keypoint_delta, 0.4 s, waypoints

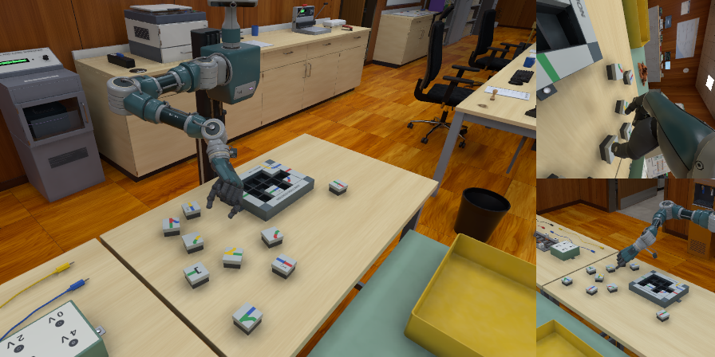R -112 582 769, -34 78 -53, 84 -1 -54, 40, tips 15 9 125, 15 84 125, 6 43 74, -10 40 66, -22 39 59. Base. Camera 1515, 2 53 85, 100 -4 0

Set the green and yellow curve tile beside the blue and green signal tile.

R464514406468500576430500529t500499500i500500500m500500500r500500500l500500499 B500500500
